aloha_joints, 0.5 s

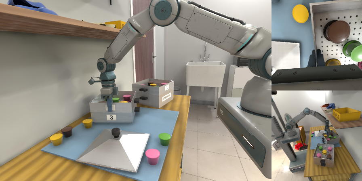R joints 3 57 -17 75 19 51 -28, 670 -134 91, -1 1 -100, 7 -100 -1, 3. Torso joints 538. Camera 402 543 382, 18 -95 -27, -98 -18 -4
[0.046, 0.988, -0.299, 1.308, 0.326, 0.899, -0.496, 0.03, 0.538]

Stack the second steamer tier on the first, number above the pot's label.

[0.038, 0.742, -0.320, 1.562, 0.278, 0.892, -0.654, 0.00, 0.537]
